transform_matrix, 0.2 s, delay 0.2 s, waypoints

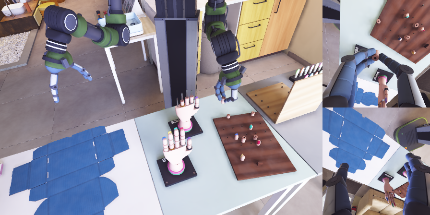R 564 -269 353, 0 0 -100, -94 35 0, 126, tips 0 -75 146, 12 74 147, -12 74 147. L 386 291 206, -8 -8 -99, 69 72 -12, 5, tips 0 13 145, 12 -10 146, -12 -10 146. Base. Camera 1031 237 792, -67 -24 -71, -24 97 -10
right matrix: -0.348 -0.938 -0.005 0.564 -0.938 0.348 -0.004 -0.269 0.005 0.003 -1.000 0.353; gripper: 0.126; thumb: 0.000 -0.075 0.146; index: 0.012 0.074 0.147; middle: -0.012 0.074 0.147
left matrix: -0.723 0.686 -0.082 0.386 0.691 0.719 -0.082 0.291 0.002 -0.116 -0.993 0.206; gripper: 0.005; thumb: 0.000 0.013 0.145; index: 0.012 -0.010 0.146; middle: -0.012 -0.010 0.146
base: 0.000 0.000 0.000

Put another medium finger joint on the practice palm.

right matrix: -0.348 -0.938 -0.005 0.564 -0.938 0.348 -0.003 -0.269 0.005 0.004 -1.000 0.353
left matrix: -0.680 0.727 -0.094 0.411 0.733 0.675 -0.083 0.194 0.003 -0.125 -0.992 0.266; gripper: 0.000; thumb: 0.000 0.005 0.141; index: 0.012 -0.002 0.143; middle: -0.012 -0.003 0.144
